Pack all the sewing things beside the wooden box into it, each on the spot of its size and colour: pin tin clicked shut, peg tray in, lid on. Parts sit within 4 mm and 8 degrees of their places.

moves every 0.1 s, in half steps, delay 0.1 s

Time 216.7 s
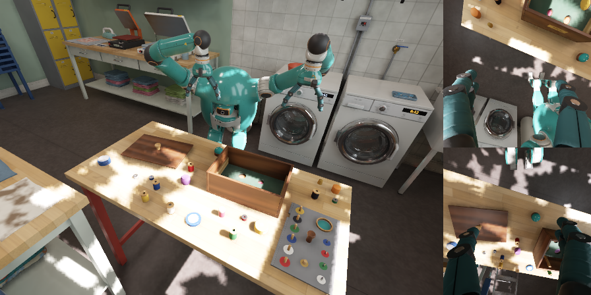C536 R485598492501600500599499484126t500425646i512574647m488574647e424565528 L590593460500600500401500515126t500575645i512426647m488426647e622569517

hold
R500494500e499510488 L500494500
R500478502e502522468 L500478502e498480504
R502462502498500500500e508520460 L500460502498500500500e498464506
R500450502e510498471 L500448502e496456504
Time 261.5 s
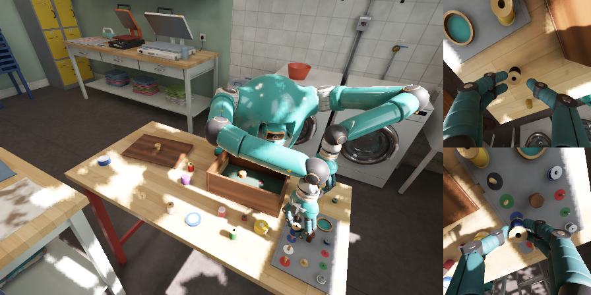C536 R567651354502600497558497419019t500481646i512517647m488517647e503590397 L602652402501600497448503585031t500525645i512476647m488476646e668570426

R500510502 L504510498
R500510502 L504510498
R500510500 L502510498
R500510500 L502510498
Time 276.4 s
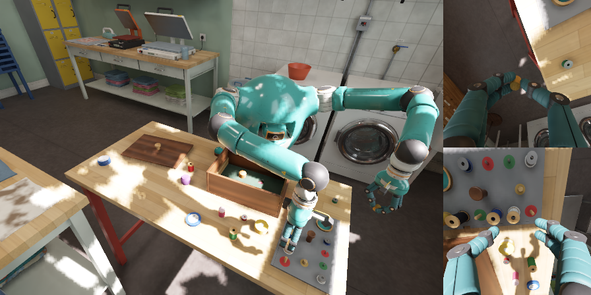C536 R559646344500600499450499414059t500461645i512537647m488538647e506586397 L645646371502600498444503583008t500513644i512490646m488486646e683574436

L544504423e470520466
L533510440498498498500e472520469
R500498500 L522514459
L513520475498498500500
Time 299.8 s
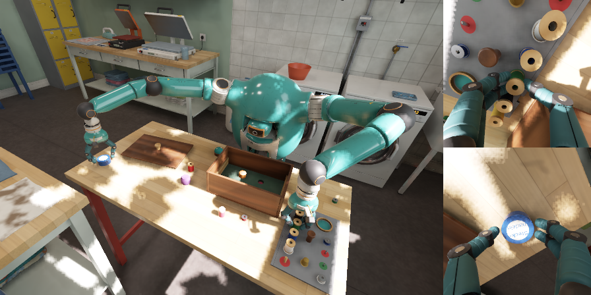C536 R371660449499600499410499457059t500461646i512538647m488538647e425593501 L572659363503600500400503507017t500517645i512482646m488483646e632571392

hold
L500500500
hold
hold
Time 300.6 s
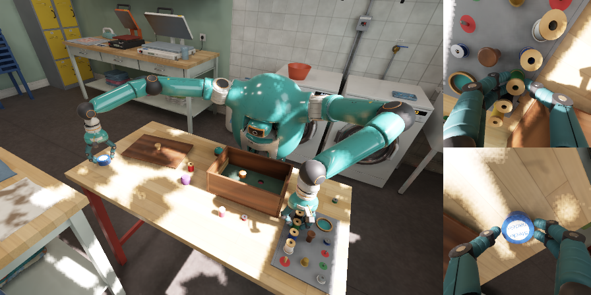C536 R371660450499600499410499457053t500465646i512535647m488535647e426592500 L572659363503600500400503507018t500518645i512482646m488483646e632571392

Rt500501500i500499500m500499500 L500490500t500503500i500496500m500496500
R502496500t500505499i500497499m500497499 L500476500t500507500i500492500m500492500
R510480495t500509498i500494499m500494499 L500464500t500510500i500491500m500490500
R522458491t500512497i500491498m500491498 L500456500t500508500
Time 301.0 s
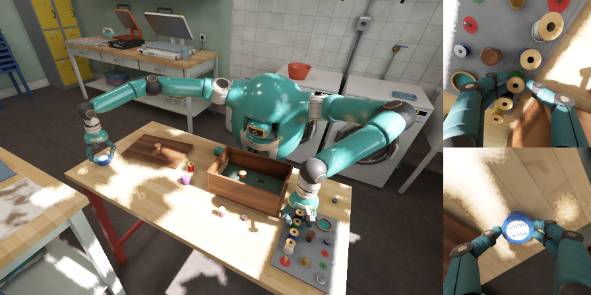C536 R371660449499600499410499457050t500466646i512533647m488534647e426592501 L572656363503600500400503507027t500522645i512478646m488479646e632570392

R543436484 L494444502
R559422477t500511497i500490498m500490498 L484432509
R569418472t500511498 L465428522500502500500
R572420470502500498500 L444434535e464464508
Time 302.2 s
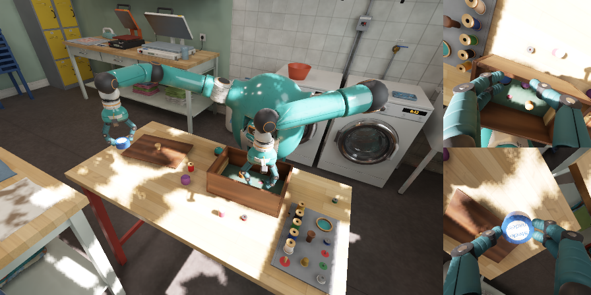C536 R406626436500600500410500457048t500467645i512532646m488533646e427579507 L536630385503600499401504513042t500530645i512471646m488471646e606557396

L413500555500504502500e417502519
R500502500 L411498555500506502500e417506523
L411498553500506502500e418504531
L411498553500504502500
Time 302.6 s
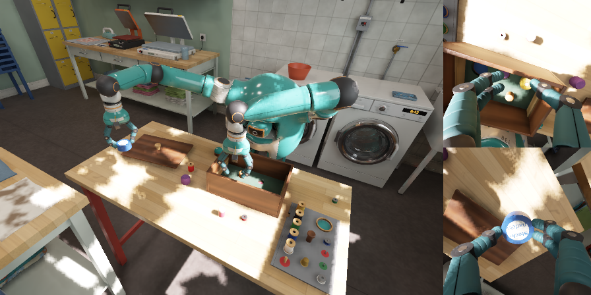C536 R406628435500600500410500457048t500467645i512532646m488533646e427579507 L516630397503600499402503517042t500530645i512471646m488471646e587557401

L413502553500504500500
L413508553500504500500
L413514553500504502500
L415522553500506502500
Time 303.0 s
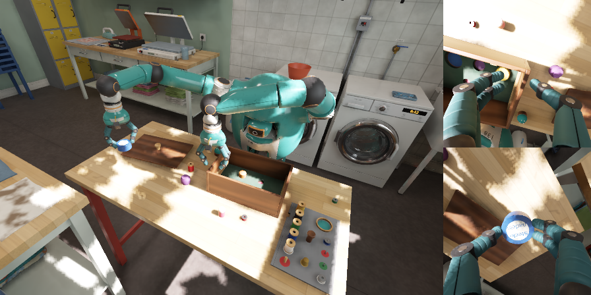C536 R406628435500600500410500457048t500467645i512532646m488533646e427579507 L497630409503600499402503520042t500530645i512471646m488471646e568560409

L421538548
L430552542500504500500
L452558531
L473556518500502502500
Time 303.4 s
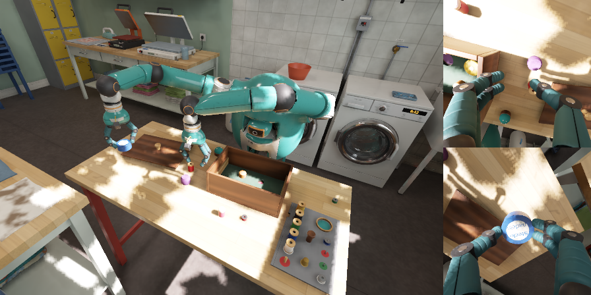C536 R406628435500600500410500457048t500467645i512532646m488533646e427579507 L479638419503600499403504524042t500530645i512471646m488471646e551571420

L486546507
L496534502
L498522500
L500516500
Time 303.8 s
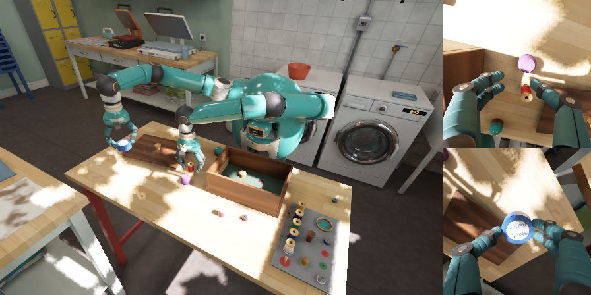C536 R406628435500600500410500457048t500467645i512532646m488533646e427579507 L475648422503600499403503525042t500530645i512471646m488471646e547578422

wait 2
L500500500
hold
B499500499
B492500490
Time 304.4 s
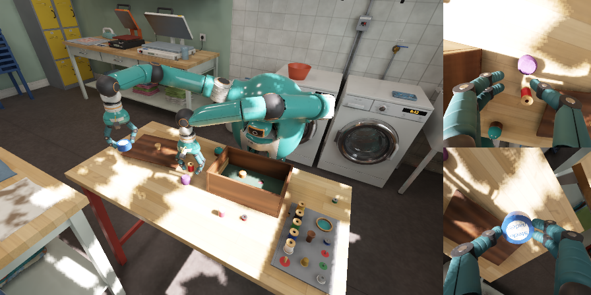C536 R406628435500600500410500457048t500467645i512532646m488533646e427579507 L475650422503600499403503525042t500530645i512471646m488471646e547579422

B480501476
B474501467
B478500472
B489500488
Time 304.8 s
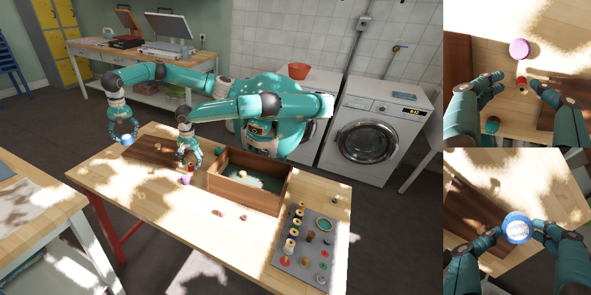C536 R405629447500600500408500461048t500467645i512532646m488533646e430579521 L473651430503600500404503529042t500530645i512471646m488471646e545579430

hold
hold
hold
hold
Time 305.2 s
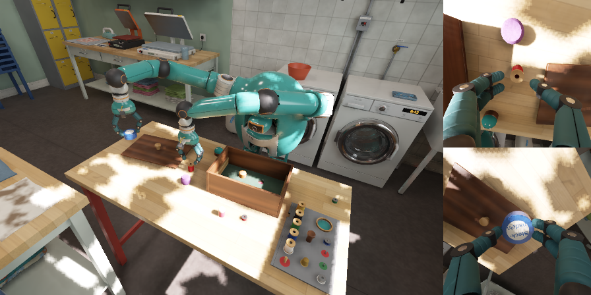C536 R405628457500600500407500464048t500467645i512532646m488533646e432579527 L473651438503600499405503532042t500530645i512471646m488471646e545579433

hold
hold
hold
hold
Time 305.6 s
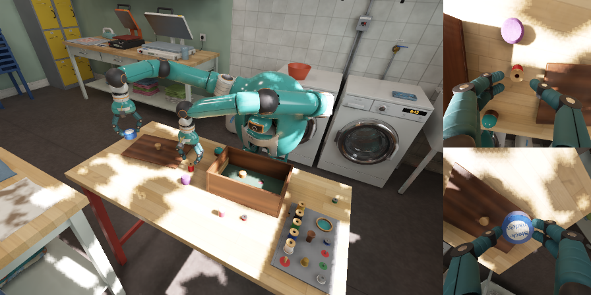C536 R405628457500600500407500464048t500467645i512532646m488533646e432579527 L473650438503600499405503533042t500530645i512471646m488471646e545579433

L500502500
L498506498
hold
L500502498
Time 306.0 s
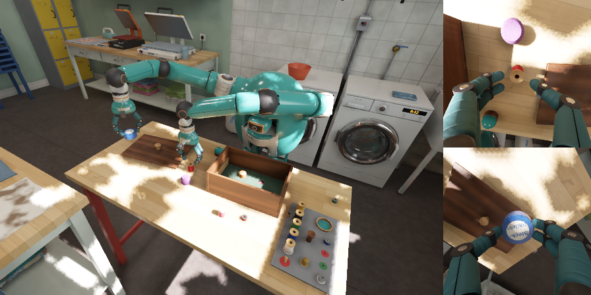C536 R405628457500600500407500464048t500467645i512532646m488533646e432579527 L473651438503600499405503533042t500530645i512471646m488471646e544579433

hold
hold
hold
L500516500t500496500i500505500m500505500
L500532498
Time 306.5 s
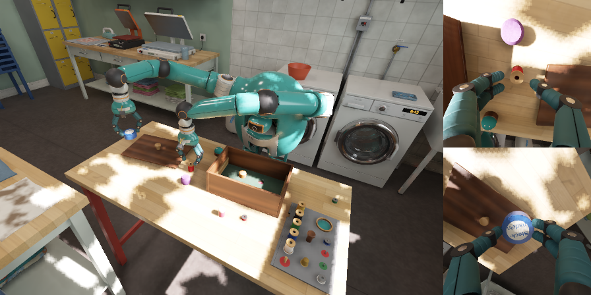C536 R405628457500600500407500464048t500467645i512532646m488533646e432579527 L473651438502600499405503533042t500530645i512471646m488471646e544580433

L500536500i500505500
L500528500t500496500i500505500m500504500
L500522500i500505500m500504500
L500518500t500496500i500505500m500504500
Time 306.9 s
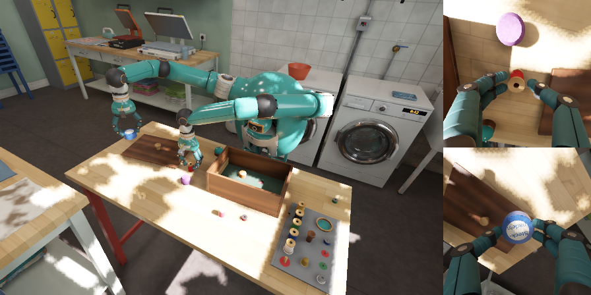C536 R405628457500600500407500464048t500467645i512532646m488533646e432579527 L473658438503600499405503533031t500525645i512477646m488476646e544583432

Lt500496500i500505500m500504500
Li500505500m500504500
Lt500496500i500505500m500504500
Li500505500m500504500
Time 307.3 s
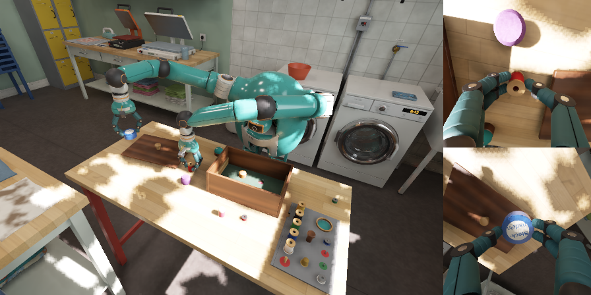C536 R405628457500600500407500464048t500467645i512532646m488533646e432579527 L473660438503600499405503533022t500521645i512483647m488481646e543585432

Lt500501500i500501500m500501500
R502496500 L500496500t500496499i500503499m500503499
R512484495 L502478498t500492497i500506497m500506498
R529472488 L504454496t500489496i500507497m500507497
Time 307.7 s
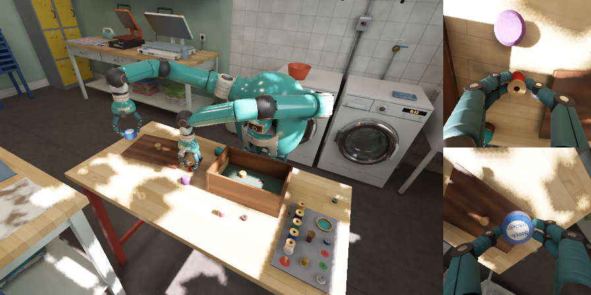C536 R405627457500600500406500465048t500467645i512532646m488533646e432579527 L473659438503600499405503533020t500521645i512484647m488482647e543584432

R559474475 L509428487
R582482465 L517410479t500490497i500507498m500508498
R594490461 L530408462m500508498
R598496459 L543420448
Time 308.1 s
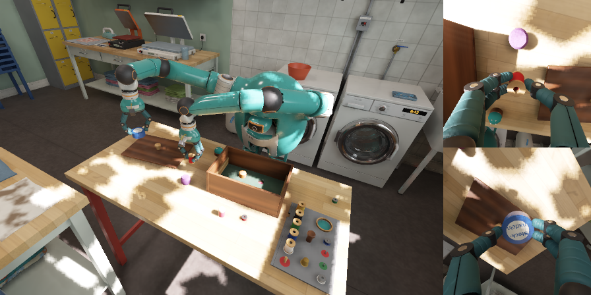C536 R419623451500600499407500464048t500467645i512532646m488533646e432578525 L475643434502600499405503532018t500519645i512485646m488482646e547576430

R600504458500500500500e504492466 L552436433
R598506459e506490462 L560454423
R598506459 L566472418
R600508458 L567484416e565480450
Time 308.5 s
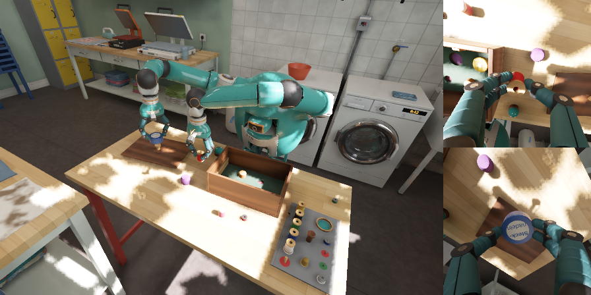C536 R441623442499600500407499465048t500467645i512532646m488533646e433576518 L488630419502600499405502533018t500519645i512485646m488482646e559566420

R596510461 L567496416e564488454
R596510461 L567498416e564494456
R598508459 L567502414e564498460
R598508459500500500500 L567502414
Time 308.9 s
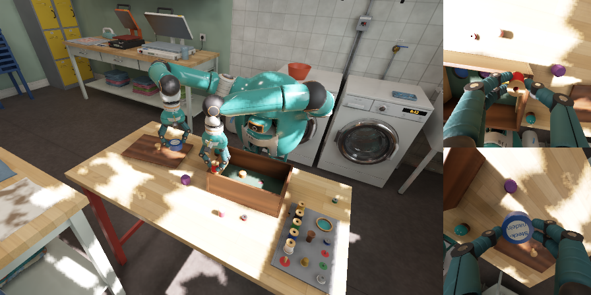C536 R463626434500600500407500465048t500467645i512532646m488533646e436576505 L502629401502600499405502533018t500519645i512485646m488482646e573563410

R598510459 L567504414
R596510459 L567502414
R596508459 L567502416
R598508459498500500500e548494427 L567502416
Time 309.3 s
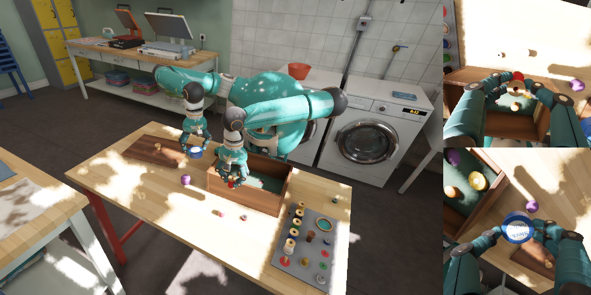C536 R484628424499600500406499465048t500467645i512532646m488533646e442575489 L517630382502600499405503533018t500519645i512485646m488482646e586565402

R598508459e556488429 L567502414
R598508461 L569502414
R598508461 L567502414e533510488
R596510459 L567508416
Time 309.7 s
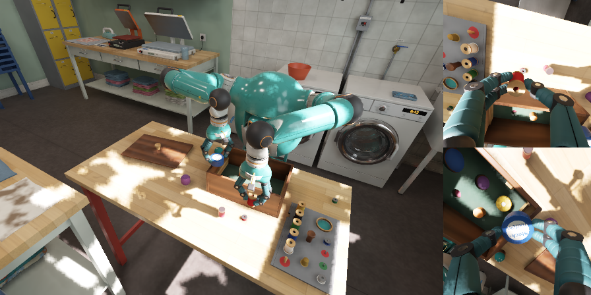C536 R506629416499600500406499465048t500467645i512532646m488533646e454574473 L533630363503600499405503532018t500519645i512485646m488482646e596568398

R596510459 L565510416
R598510459 L565520416
R598512459 L564532420
R596518461e588506453 L558546429
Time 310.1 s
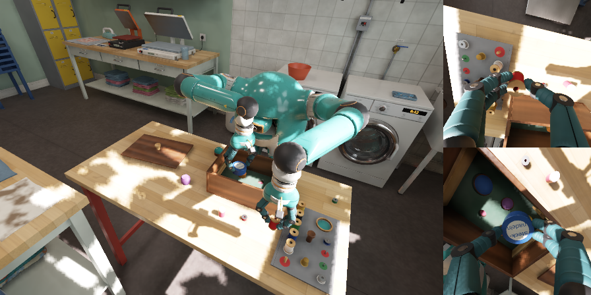C536 R527632406499600500406499465048t500467645i512532646m488533646e470575459 L547634345503600500405503532018t500519645i512485646m488482646e601573395

R594526463498500500500 L543554446
R588532463 L528556464498500500500
R572538470 L513548481
R551542479 L506536492
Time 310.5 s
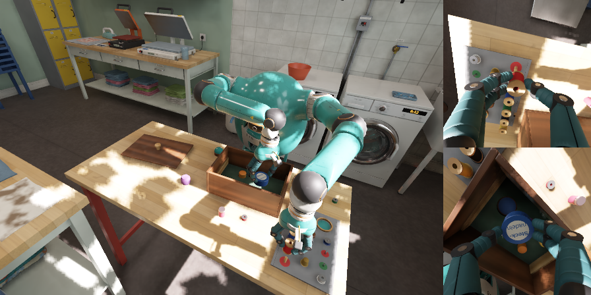C536 R547638398499600500406499465048t500467645i512532646m488533646e490579449 L556645334502600499405503532018t500519645i512485646m488482646e602581392

R527538488 L500526500
R512532493 L498518502
R504522498
R502516500 L500502500
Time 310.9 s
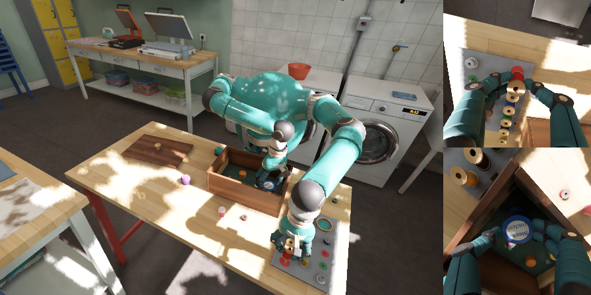C536 R553646396499600499406499465048t500467645i512532646m488533646e498584447 L556650334503600499405503532018t500519645i512485646m488482646e602584392

hold
hold
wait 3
R500502502 L500502500
R500506502 L502506500
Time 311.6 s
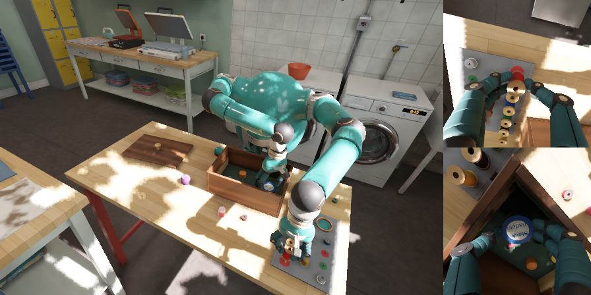C536 R553647396499600499406499465048t500467645i512532646m488533646e498585446 L556650334503600499405503532018t500519645i512485646m488482646e602585392

R500510502 L502510502
R502512502 L502512500
R502512502500500502500 L502512500
R502510502 L500510500
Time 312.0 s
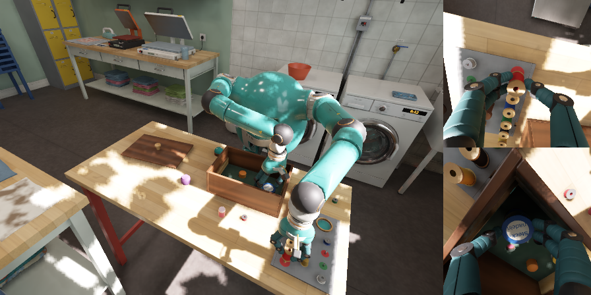C536 R553649396499600499406499465048t500467645i512532646m488533646e498586446 L556652334502600499405503532018t500519645i512485646m488482646e602585391

R500510502 L500510500
R500510502e500498500 L500512500
R500510500 L500512500
R500508500 L500510500
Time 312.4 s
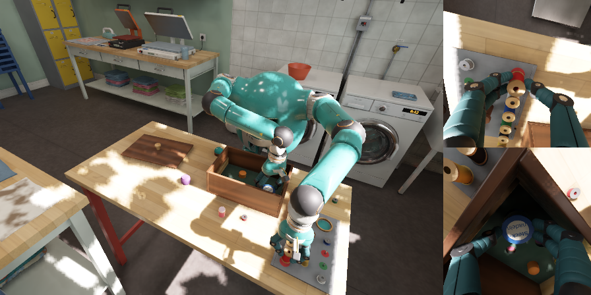C536 R553652397498600499406498465048t500467645i512532646m488533646e498587446 L556655334503600499405503532018t500519645i512485646m488482646e603587391

R500510500 L500510500
R500512500 L500512500
R500512500 L500512500
R500510500 L500510500
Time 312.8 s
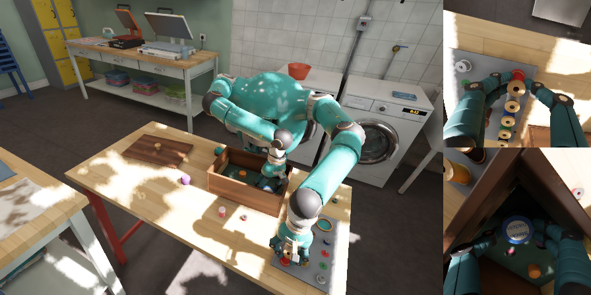C536 R553654397498600499406498465048t500467645i512532646m488533646e498588446 L556657334503600499405503532018t500519645i512485646m488482646e603588391

R500510500 L500508500
R500510500
R500512500
R500512500
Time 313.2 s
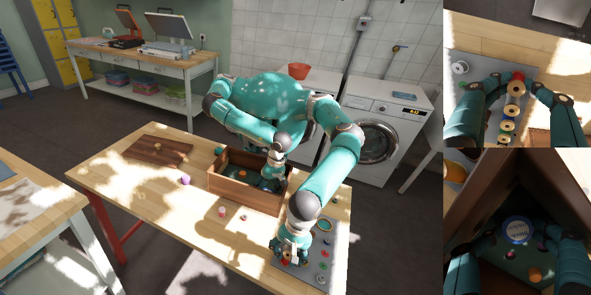C536 R553656397498600499406498465048t500467645i512532646m488533646e498589446 L556659334503600499405503532018t500519645i512485646m488483646e602589391

R500508500
hold
hold
R500500500t500510498i500493499m500493499 L500502500t500492497i500506498m500507497
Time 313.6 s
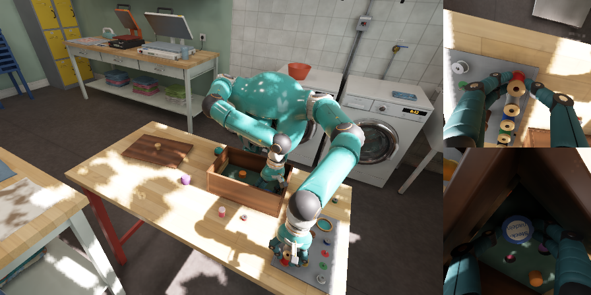C536 R553658397498600499406498465048t500467645i512532646m488533646e498590446 L556659334503600499405503532018t500519645i512485646m488482646e602589391

R500502500t500504500i500497500m500497500 Lt500497499i500502499m500503499
Rt500499500i500501500m500501500 Lt500501500i500499500m500499500
R500496500t500498500i500502500m500502500 L500500500t500502500i500498500m500498500
R502482500t500497500i500503500m500503500 L500490500t500503500i500497500m500497500
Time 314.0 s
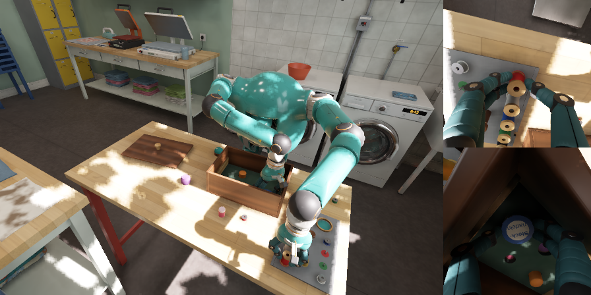C536 R553658397498600499406498465051t500466646i512533647m488534647e498590446 L556659334503600499405503532021t500521645i512484647m488481646e602589391

R500462500 L500476500t500503500i500497500m500497500
R496442502t500498500m500501500 L500464500t500502500i500496500
R490430505500502500500 L500460500i500496500m500498500
R474420507500504500500i500501500e479450513 L500474500
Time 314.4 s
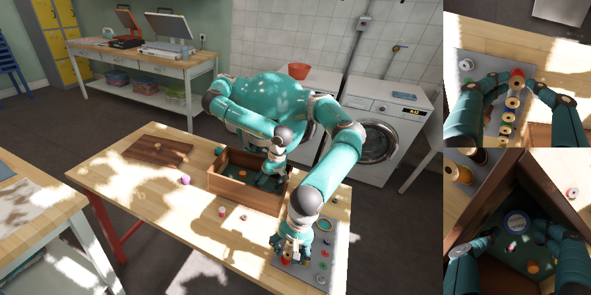C536 R553649397499600499406498465055t500463646i512535647m488536646e497587446 L556653334502600499405503532027t500523645i512480647m488478646e603587391

R455416511500506500500e461446520 L498488504i500498500e498486502
R433426518502508500500e441458525 L487486519
R417444523502510500500e428468530 L472474538
R405466525502512500500 L457482560
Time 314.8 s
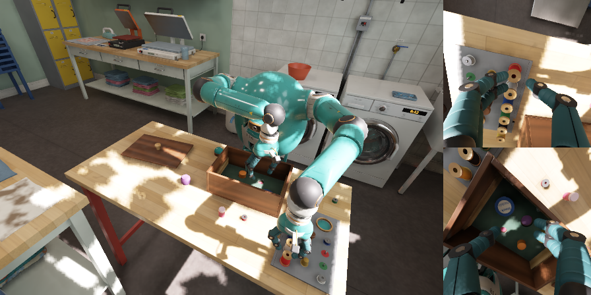C536 R541632400498600499405498470056t500463646i512536647m488536646e489576450 L554649336502600499405503532029t500524645i512478647m488478646e603583392

R401480526500512500500 L444494579
R399494528502512500500 L439508586
R399500528502512500500 L439510588
R399506528500512500500e427500552 L441516585e492496502
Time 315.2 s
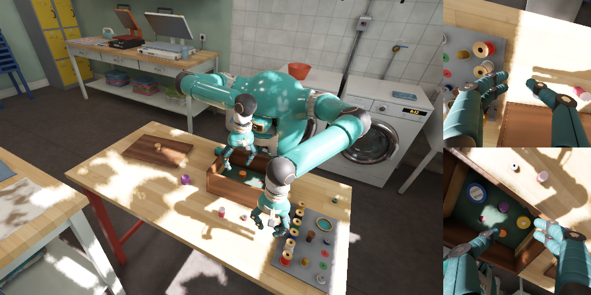C536 R519628406499600500402499479056t500463646i512536647m488536646e471574459 L542648353503600498405503532029t500524645i512478647m488478646e603576393

R399508528500512500500e433500556 L444518581502500498500e468494506
R399510528502512500500e437506556 L452524569e460494508
R399514528502512500500e443508555 L461526552
R401522526500512500500 L476526533
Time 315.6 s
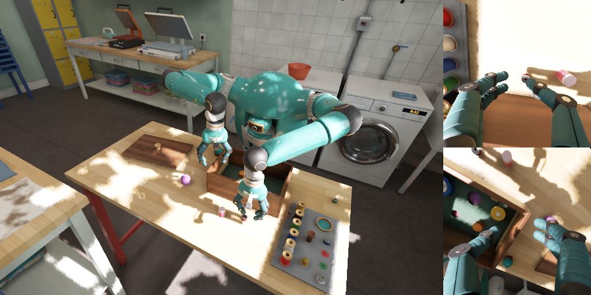C536 R497630412499600500401499488056t500463646i512536647m488536646e455575471 L531653370504600499405504532029t500524645i512478647m488478646e597575395

R405532525500512502500 L489524519
R413546523502512502500 L496522508
R423560520502510500500 L498516502500500500500
R445562515500506500500 L500508498
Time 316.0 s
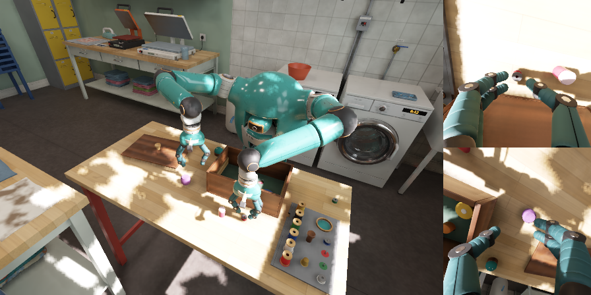C536 R477639417499600501400499497056t500463646i512536647m488536646e445579482 L528658374504600499405504532029t500524645i512478647m488478646e594577395

R466558508
R484548505500502500500 L502500500
R494536502
R500522500
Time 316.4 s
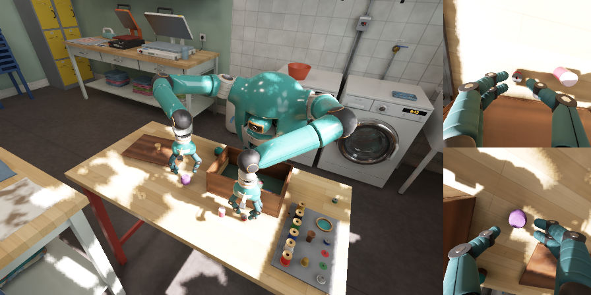C536 R470650419499600501400499499056t500463646i512536647m488536646e440585487 L528658373504600499405504532029t500524645i512478647m488478646e594577395

R502516500
hold
R500502500
Re502490500
